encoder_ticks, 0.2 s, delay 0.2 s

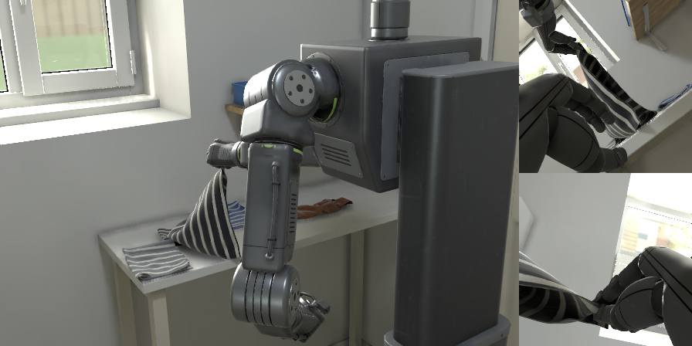R joints 47 6 -79 101 153 78 -167, 530 89 1049, 81 -39 -43, 52 82 23, 0, tips 9 36 104, 17 40 105, 1 41 107, -10 38 102, -23 40 92. L joints -20 21 -46 86 -126 -58 136, 338 91 817, 86 -9 -50, -49 5 -87, 26, tips 12 -20 104, 17 -58 105, 3 -58 105, -11 -59 102, -23 -60 92. Torso joints 825. Base. Camera -655 707 1420, 82 -50 -29, -53 -85 -3
2581,2120,1147,3197,3786,2940,148,0,9,36,104,17,40,105,1,41,107,-10,38,102,-23,40,92,1825,2287,1523,3027,614,1391,3598,26,12,-20,104,17,-58,105,3,-58,105,-11,-59,102,-23,-60,92,825,0,0,2048

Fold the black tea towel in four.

2539,2212,1169,3268,3737,2901,236,0,15,59,94,15,27,99,4,32,102,-10,38,102,-23,40,92,1826,2287,1523,3027,614,1391,3598,26,12,-20,104,17,-58,105,3,-58,105,-11,-59,102,-23,-59,92,825,0,0,2048
